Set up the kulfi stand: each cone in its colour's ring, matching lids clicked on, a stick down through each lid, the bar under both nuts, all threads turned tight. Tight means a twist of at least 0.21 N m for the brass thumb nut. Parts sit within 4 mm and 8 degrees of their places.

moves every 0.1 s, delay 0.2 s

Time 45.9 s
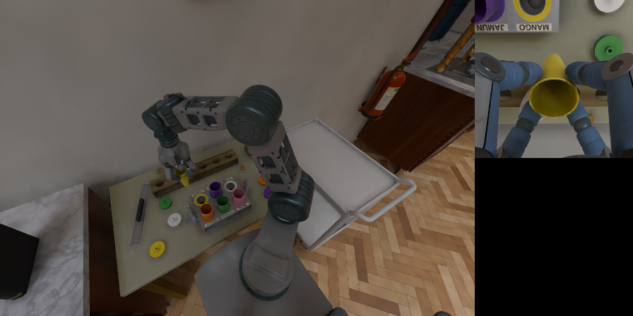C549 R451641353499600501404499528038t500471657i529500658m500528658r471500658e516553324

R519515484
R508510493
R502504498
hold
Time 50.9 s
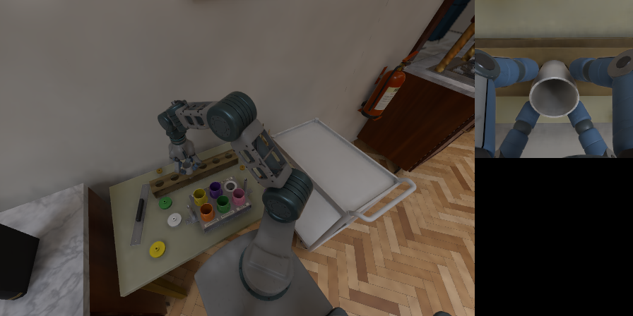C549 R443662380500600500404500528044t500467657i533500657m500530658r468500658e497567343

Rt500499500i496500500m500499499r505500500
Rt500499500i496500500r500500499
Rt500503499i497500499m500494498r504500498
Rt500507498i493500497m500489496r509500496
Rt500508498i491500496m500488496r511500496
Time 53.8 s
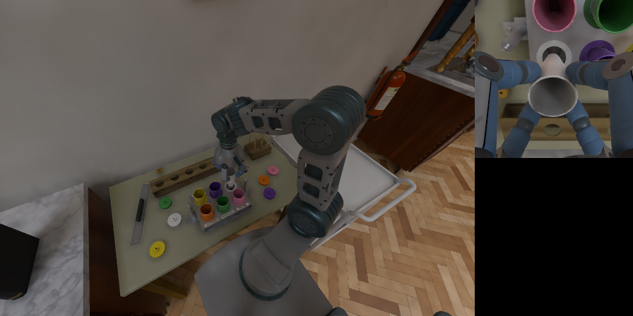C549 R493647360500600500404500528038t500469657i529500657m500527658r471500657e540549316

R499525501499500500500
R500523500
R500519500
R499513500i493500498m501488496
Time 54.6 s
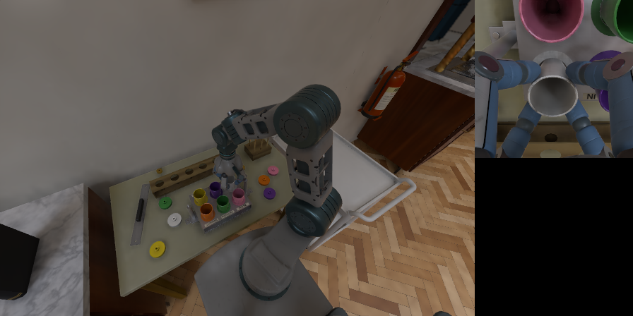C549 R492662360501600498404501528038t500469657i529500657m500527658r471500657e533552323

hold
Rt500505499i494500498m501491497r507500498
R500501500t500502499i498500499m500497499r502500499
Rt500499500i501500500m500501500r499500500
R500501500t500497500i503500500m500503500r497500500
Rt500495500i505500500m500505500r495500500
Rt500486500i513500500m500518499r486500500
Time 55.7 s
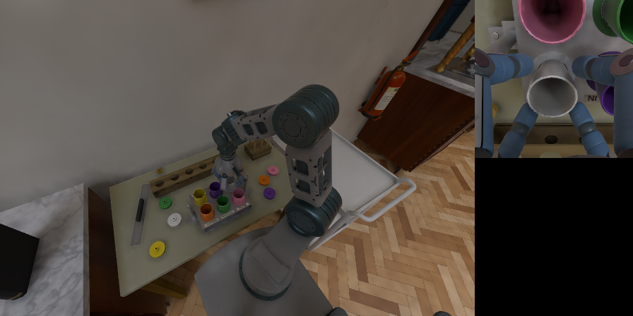C549 R492663360501600499404501528066t500457658i541500658m500542658r459500658e533552323

R500488500t500504499i493500499m500493499r507500499
R501476500t500501500i499500500m500500501r501500500
R509468503t500504499i495500499m500496499r505500499
R520467507t500500501i502500500m500502500r498500500
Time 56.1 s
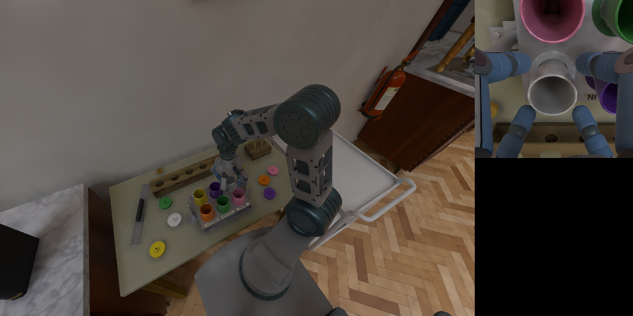C549 R492659360501600499404501528063t500458657i540500657m500540657r460500657e535551321

R535474513500500500500m500501500
R546485518
R552500520500500500500t500499500
R552513520501500500500
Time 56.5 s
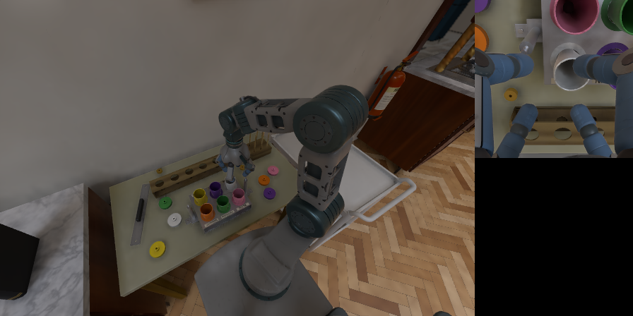C549 R503647364500600499404501528063t500459658i540500657m500541657r460500657e545549315

R548527518e510507507
R541537515
R531545511
R521548508501500500500
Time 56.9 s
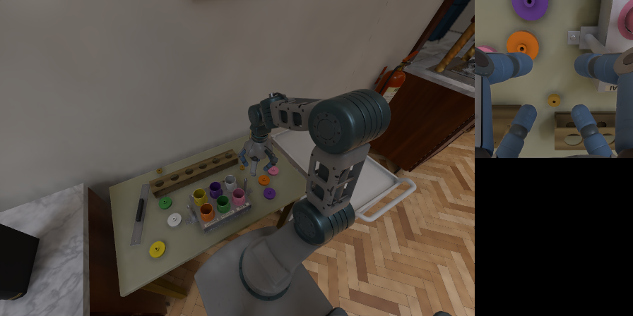C549 R525654372500600499404500528064t500458658i541500657m500541657r459500657e549551318

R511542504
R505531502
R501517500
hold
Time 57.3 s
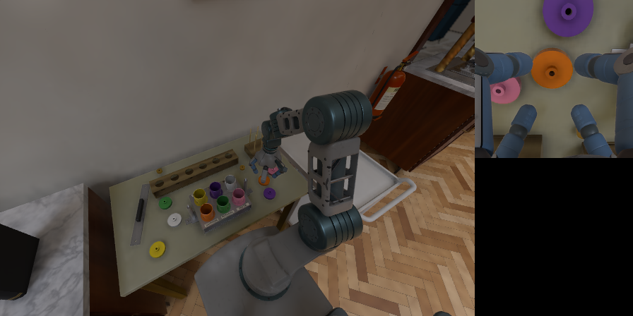C549 R533673375500600499404500528064t500458658i541500657m500541657r459500657e548556329

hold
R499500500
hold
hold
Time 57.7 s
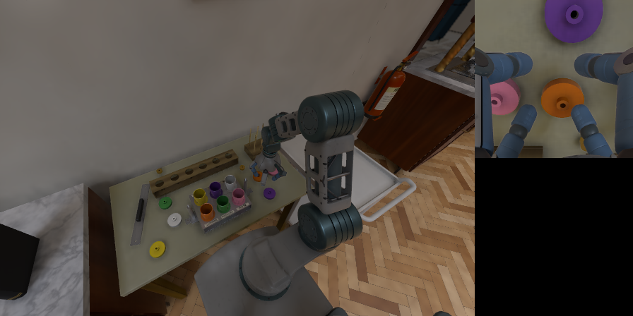C549 R533675375500600500404500528064t500458658i541500657m500541657r459500657e548557329

R490498509500496500500
R480496519500492500500
R475499523500490500500
R477503521500490500500
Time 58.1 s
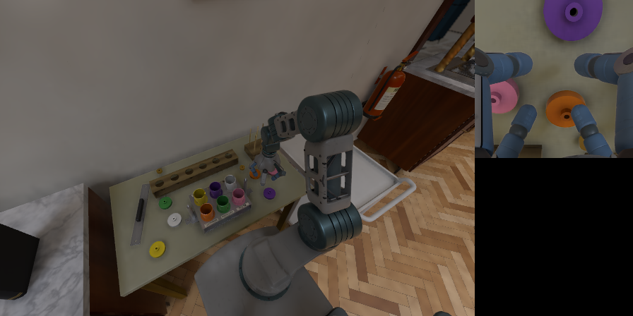C549 R530675378500600500403500524064t500458658i541500657m500541657r459500657e545558332

R486503513500493500500
hold
hold
hold
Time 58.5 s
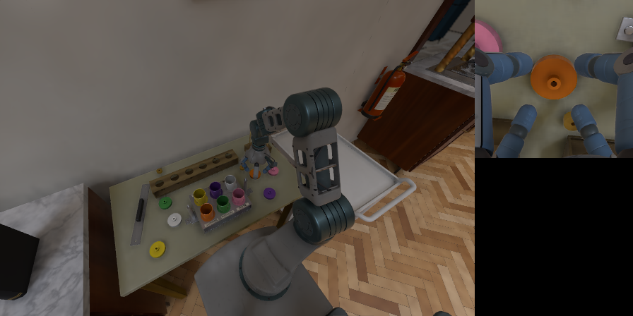C549 R523676385500600499401500512064t500458658i541500657m500541657r459500657e541560337

R500505500
R500510499
R500513499
R500513500
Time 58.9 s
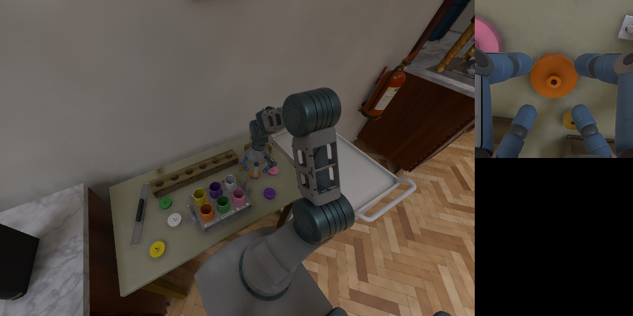C549 R523677385500600500401500512064t500458658i541500657m500541657r459500657e541561338

R500511500
R500508500
R500505500
R500504500
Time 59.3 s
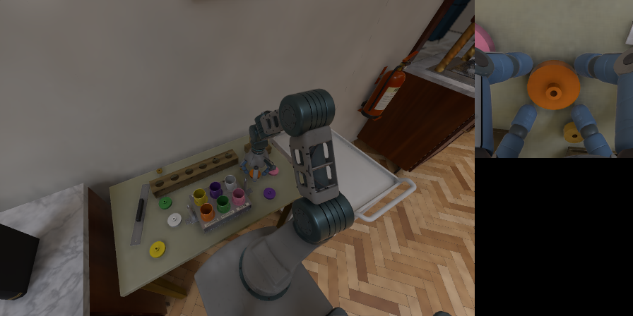C549 R522682385500600500401500512064t500458658i541500657m500541657r459500657e540563341

hold
hold
R500502500t500505500i496500500m500496500r504500500
R500501500
hold
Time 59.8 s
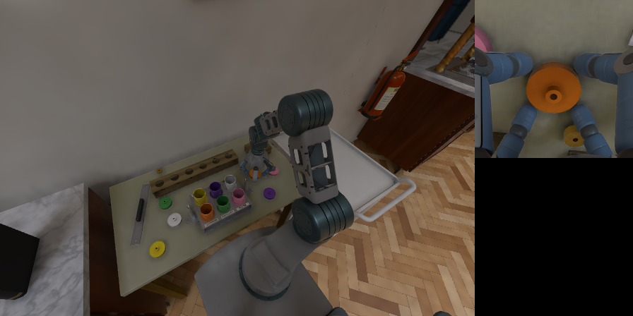C549 R522683385500600500401500513064t500458657i540500657m500541657r460500657e540563341

Rt500505500i496500500m500496500r504500500
Rt500505500i496500500m500496500r504500500
Rt500505500m500496500
R500501499t500501500i499500500m500499500r501500500
Rt500504498i494500498m500495498r506500498
R500499499t500507497i489500496m500490496r511500496
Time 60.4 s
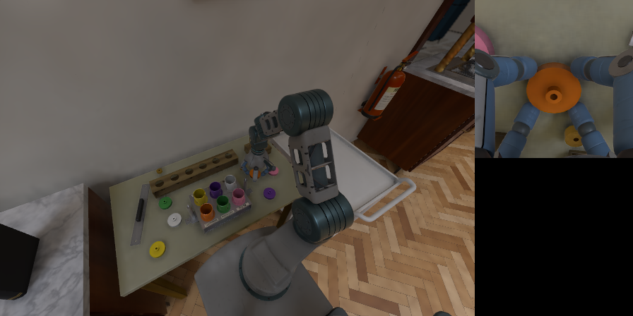C549 R523682385500600500401500513053t500464658i536500658m500536658r464500658e540563341

R500489499t500508497i487500496m500488496r513500496
R499475499i488500496r512500496
R496460496500501500500e508484475
R492451492e509484469
R485449484500501500500e507482466
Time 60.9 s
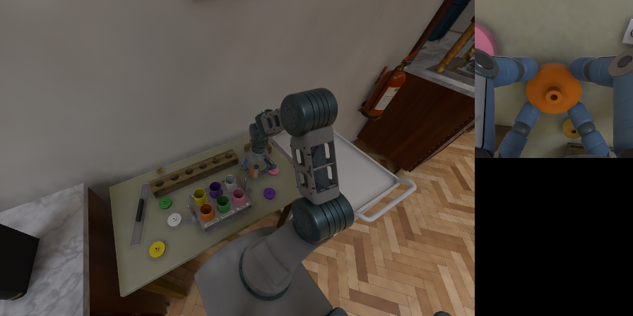C549 R522675384500600500401500513051t500465657i535500657m500535657r465500657e542558335

R479451476500502500500
R472458469499502500500
R467465464499503500500
R463474459499503500500
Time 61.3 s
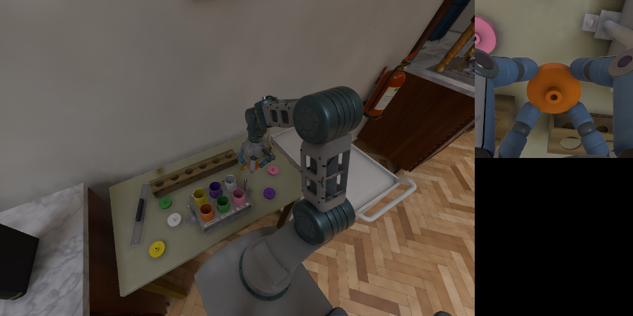C549 R515654376500600501401500515051t500465657i535500657m500535657r465500657e545551320

R461481457499503500500
R460488455499503500500
R460493454499503500500
R459498454499503500500
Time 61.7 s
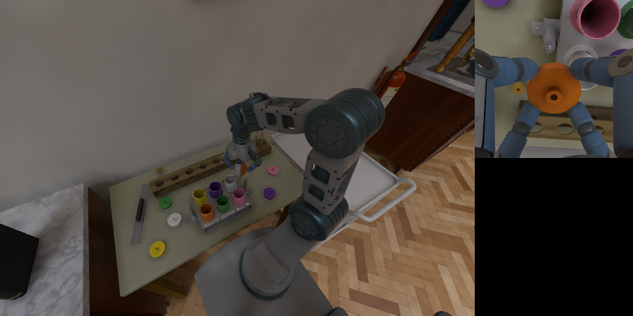C549 R500643359500600501402500520051t500465657i535500657m500535657r465500657e545548311

R459501455499504500500
R461505456499503500500
R463508459499503500500e479502503
R471510467
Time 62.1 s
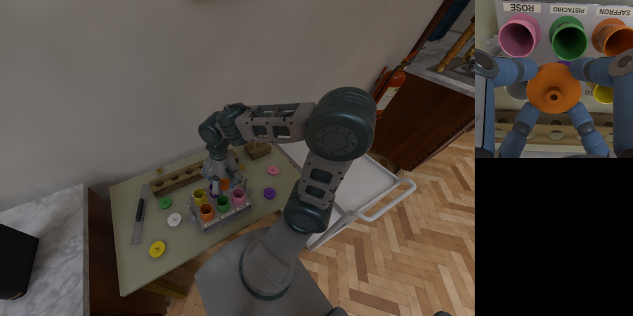C549 R482642340500600501403500525051t500465657i535500657m500535657r465500657e541548312

R480510476499502501500
R489507488
hold
hold
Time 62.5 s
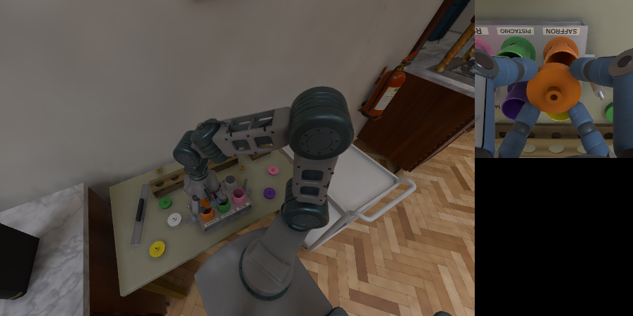C549 R471646327500600500404500528051t500465657i535500657m500535657r465500657e534549313

hold
hold
hold
R500507500
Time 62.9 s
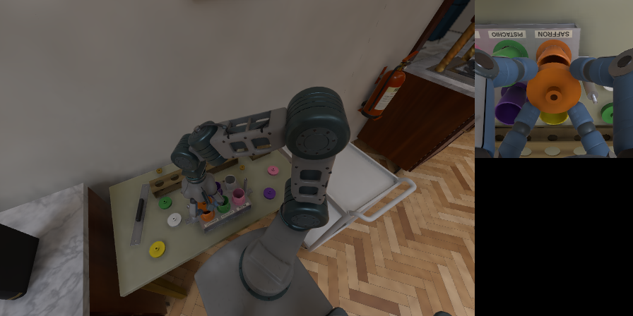C549 R471647327500600500404500528051t500465657i535500657m500535657r465500657e534549313

R500515500
R500520500
R500521500
R501518500
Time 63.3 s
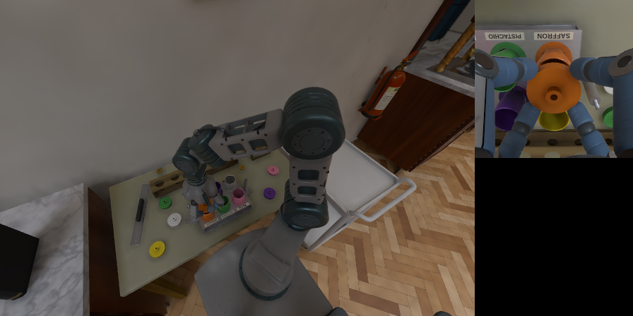C549 R471652327500600500404500528051t500465657i535500657m500535657r465500657e531549313

R501514500
R500509500
R500505500
hold
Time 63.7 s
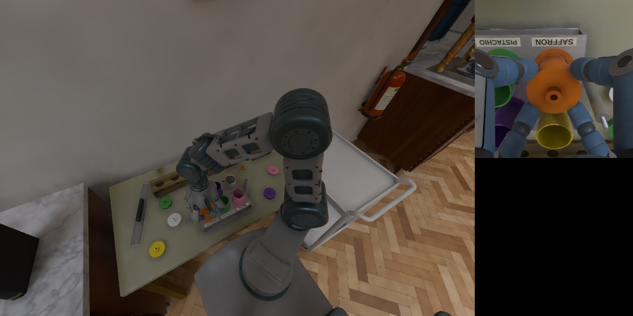C549 R471658327500600500404500528051t500465657i535500657m500535657r465500657e528550314

hold
R500500500t500503499i494500498m500494498r506500498
R500497500t500501500i500500501m500501500r499500500
R500491500t500498500i502500500m500502500r498500500
R500487500t500497500i503500500m500503500r497500500
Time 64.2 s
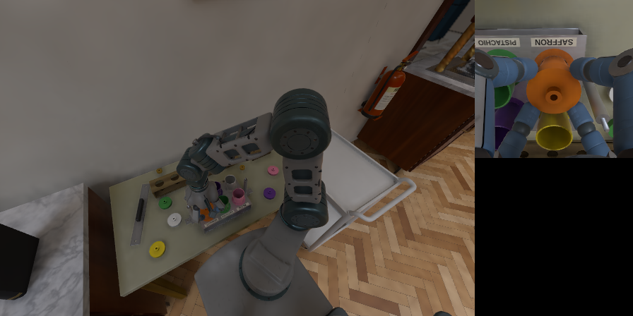C549 R471658327500600500404500528052t500465657i535500657m500536657r464500657e528550314

R500490500
hold
Rt500498500i502500500m500502500r498500500
hold
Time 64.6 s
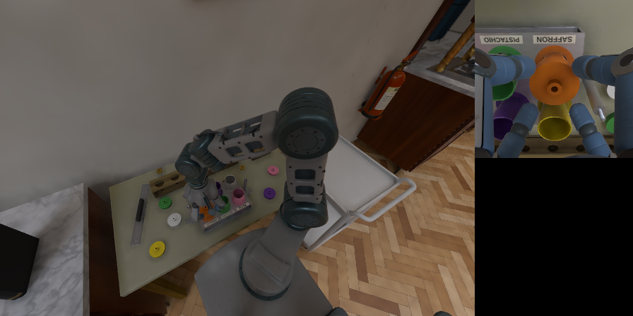C549 R471654327500600500404500528058t500462657i538500657m500538657r462500657e530549314

Rt500511501i494500502m500494502r506500502
Rt500510502i494500502m500494502r506500502
Rt500511501
Rt500510499i493500500m500493500r507500500
Ri491500499m500492500r508500500
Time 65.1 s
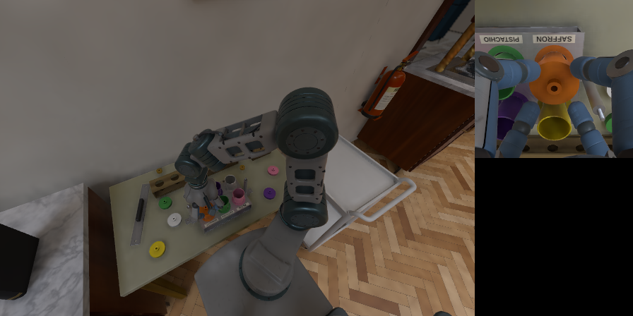C549 R471654327500600500404500528045t500471659i534500659m500534659r466500659e530549314

Ri491500499m500492499r509500499
Ri492500499m500492499r508500499
hold
hold
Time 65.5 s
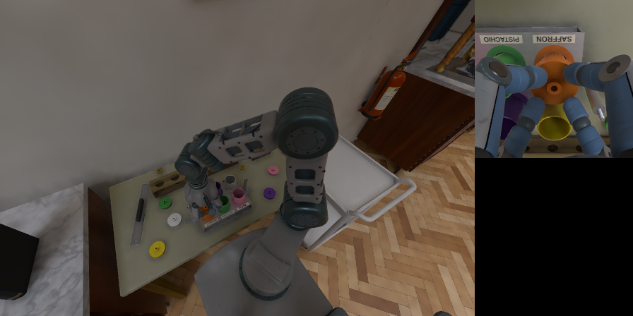C549 R471654327500600500404500528029t500478657i525500658m500526658r475500658e530549314

hold
R500504500
R500508500
R500511500
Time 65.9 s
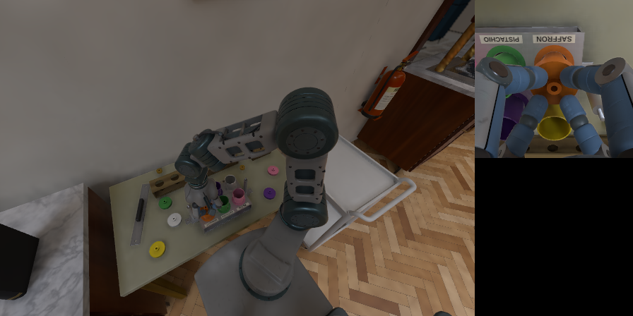C549 R471655327500600500404500528025t500478657i522500658m500523658r478500658e530549314

R501516500m500499500r501500500
R501516500t500499501
R500516500t500499502r502500501
Ri501500502
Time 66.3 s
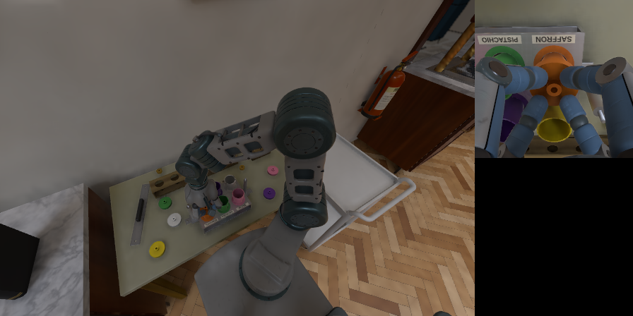C549 R470656327499600500404499528024t500479657i521500657m500522657r478500657e529550314

Rt500498503i502500502m500500501r502500501
R501514500t500497503i502500502r502500501
R501505500
R501496500t500499500i501500500r499500500
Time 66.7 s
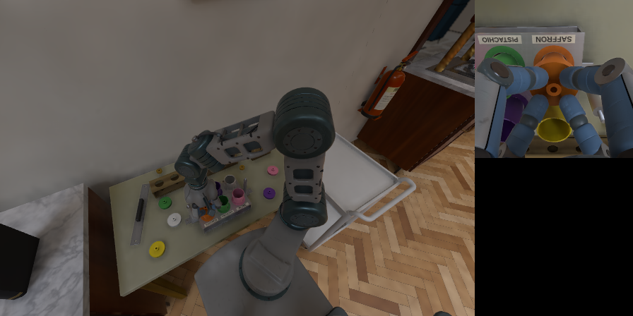C549 R471655327500600500404500528024t500479658i521500658m500522658r478500658e528550315

R500494500t500498499m500501500r499500499
hold
Rt500500499
hold
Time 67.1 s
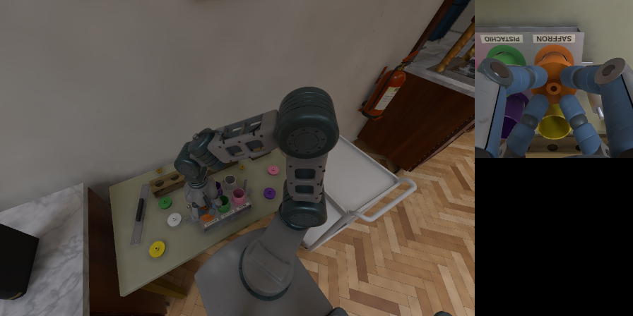C549 R471653327500600500404500528026t500477658i522500658m500522658r478500657e530549314

hold
hold
hold
hold
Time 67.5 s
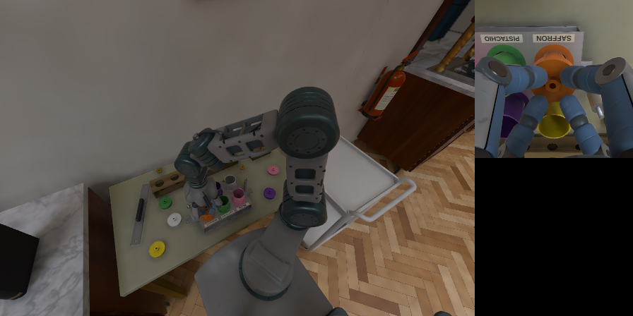C549 R471653327500600500404500528026t500477657i522500658m500523658r478500657e530549314

hold
R497490498t500497500i503500500m500503500r497500500
R492480495t500486500i515500500m500514500r485500500
R481480488t500481500i519500500m500519500r481500500
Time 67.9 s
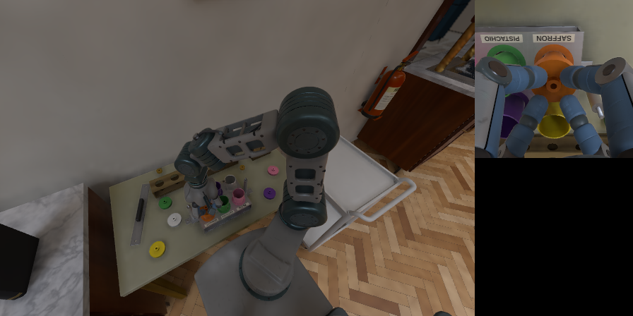C549 R471652326500600500404500528027t500477657i523500658m500523658r477500657e531549314

R469486480t500485500e481504500
R458497474e466507500
R454508470e456510500
R453517470
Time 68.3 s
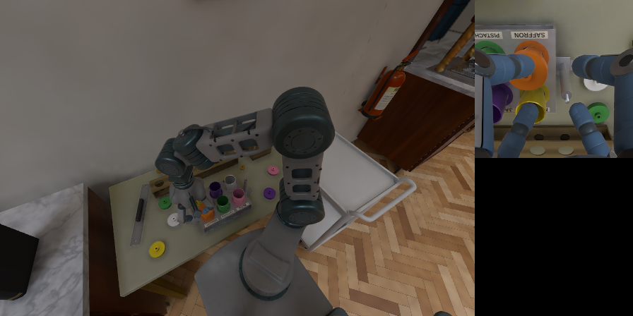C549 R458646319500600500404500528062t500459657i540500658m500541658r459500657e523550314

R454523471
R456528473
R459533474
R464537478
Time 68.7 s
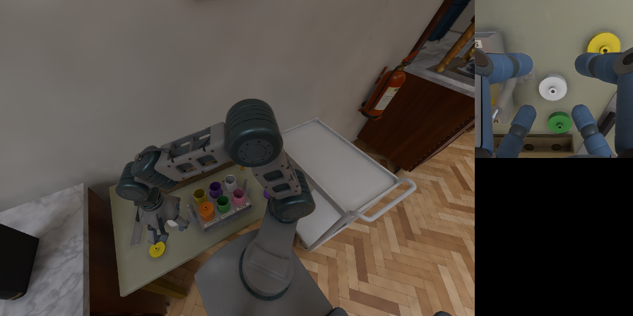C549 R439655306501600500404501528064t500459657i541500658m500542658r458500657e502556313

R471539482
R482536489
R491529495e484518495
R497516499e494509498
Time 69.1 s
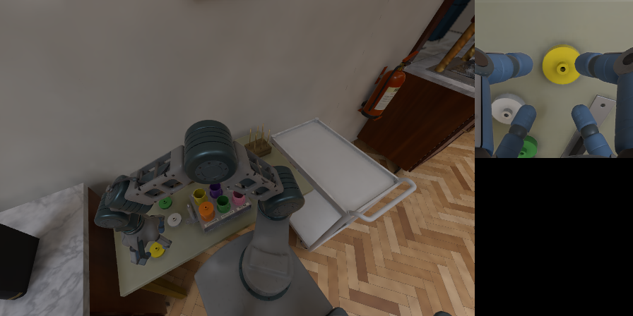C549 R426671298501600500404501528064t500459657i542500658m500542658r458500657e485565309

R500505500e499504499
Re501500500
hold
hold
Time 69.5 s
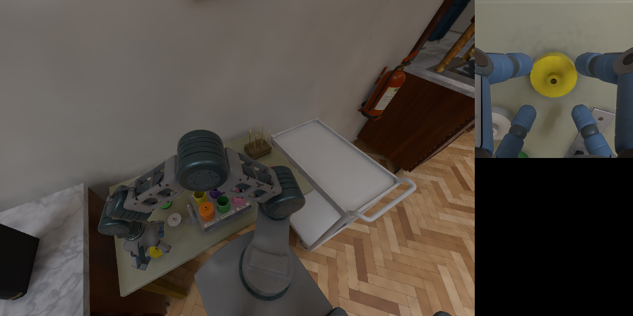C549 R425675297500600500404500528064t500459657i542500658m500542658r458500657e483568309

R500505500
R500510500
R500513500
R500514500
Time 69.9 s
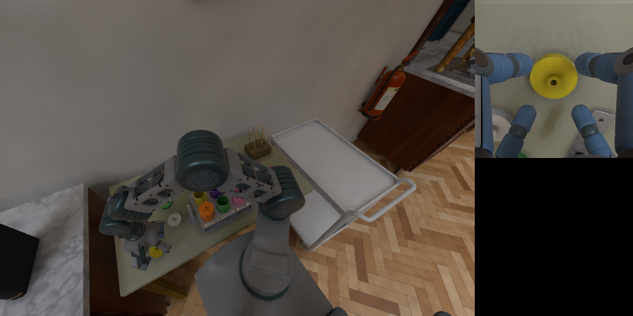C549 R425677297500600500404500528064t500459657i542500658m500542658r458500657e482569308

R500511500
R501508500
hold
hold
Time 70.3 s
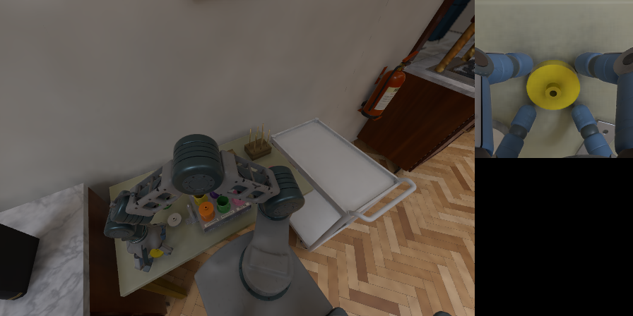C549 R425682297500600500404500528064t500459657i542500658m500542658r458500657e480571308

hold
R500501500t500505500i495500500m500494500r504500500
R500502500
Ri495500500r504500500
Rt500505500i495500500m500494500r504500500
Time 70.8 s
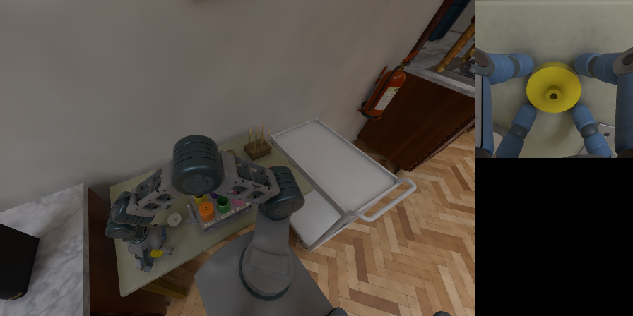C549 R425682297499600500404500528058t500462657i539500658m500539658r461500657e480571308

Rt500505500i495500500m500494500r504500500
Ri495500500m500494500r504500500
Rt500501500i498500499m500497499r501500500
Rt500504498i493500497m500492497r506500498
R501500500t500507497i489500495m500487495r510500496
R502489501t500508497i487500495m500485495r513500496
R503475504r512500496
